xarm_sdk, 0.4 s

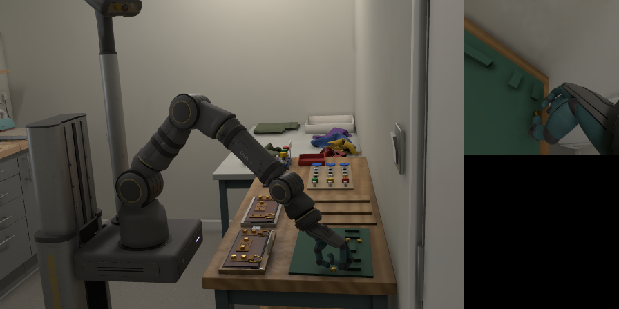R 572 -161 11, 0 0 -100, 92 -38 0, 9, tips 15 24 91, 14 55 92, 6 37 63. Base. Camera 585 -1309 546, -19 96 -22, 98 19 -6
arm.set_servo_cartesian([572.0, -161.0, 10.7, 179.9, -0.2, 67.6])
arm.set_gripper_position(99)
arm.move_thumb(14.7, 23.8, 90.9)
arm.move_index(14.5, 55.2, 91.5)
arm.move_middle(5.5, 36.5, 62.6)
base.move(0.0, 0.0, 0.0)

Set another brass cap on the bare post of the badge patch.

arm.set_servo_cartesian([571.8, -160.8, 4.2, 179.9, -0.2, 67.6])
arm.set_gripper_position(90)
arm.move_thumb(14.7, 25.2, 90.4)
arm.move_index(14.4, 53.7, 91.6)
arm.move_middle(5.5, 36.6, 62.8)
base.move(-0.1, 0.0, 0.0)
